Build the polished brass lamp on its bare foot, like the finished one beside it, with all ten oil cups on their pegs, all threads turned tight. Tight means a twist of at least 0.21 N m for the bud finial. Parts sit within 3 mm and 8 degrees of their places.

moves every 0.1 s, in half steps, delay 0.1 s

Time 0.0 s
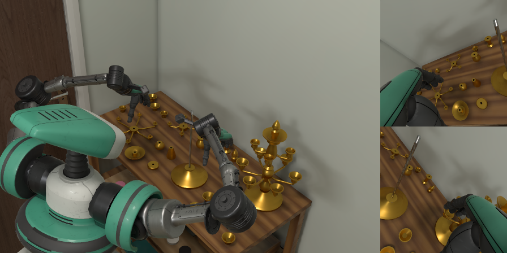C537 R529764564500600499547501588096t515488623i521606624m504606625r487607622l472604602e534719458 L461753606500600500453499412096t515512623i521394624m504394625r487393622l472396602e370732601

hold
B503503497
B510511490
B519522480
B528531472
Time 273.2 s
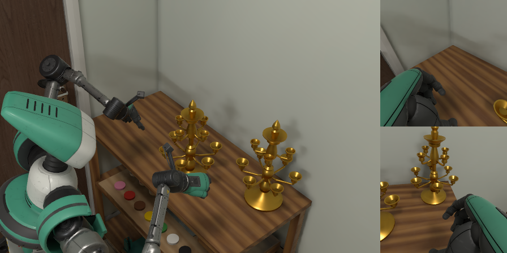C537 R513774532494586551599497517038t515510625i515583625m506543574r490540566l479539559e472762424 L460777621547587517530502405029t515484625i515423625m507457574r490460566l479461559e380733642

hold
hold
hold
hold
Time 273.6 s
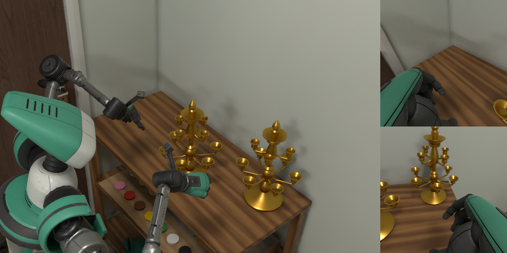C537 R514774532494586551599497516038t515510625i515583625m506543574r490540566l479539559e472762425 L460777621547587517530502405029t515484625i515423625m507457574r490460566l479461559e380733642

hold
hold
hold
hold
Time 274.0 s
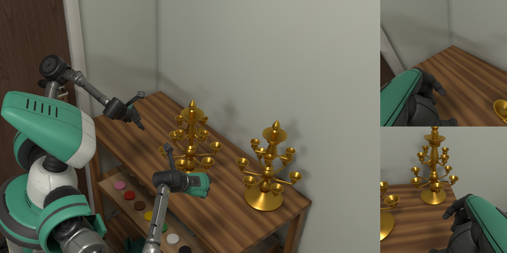C537 R514774532494586551599497516038t515510625i515583625m506543574r490540566l479539559e472762425 L460777621547587517530502405029t515484625i515423625m507457574r490460566l479461559e380733642

done
